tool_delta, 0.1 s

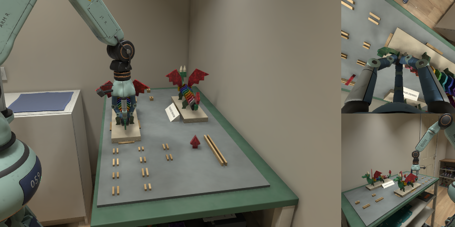R -170 415 939, 0 100 -2, -18 2 98, 3, tips 0 -10 147, 6 6 145, -6 6 145. Base. Camera 514, 0 39 92, 100 -1 0

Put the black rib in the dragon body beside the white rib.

R500500501500500500497t500503499i497498498m504497499 B500500500
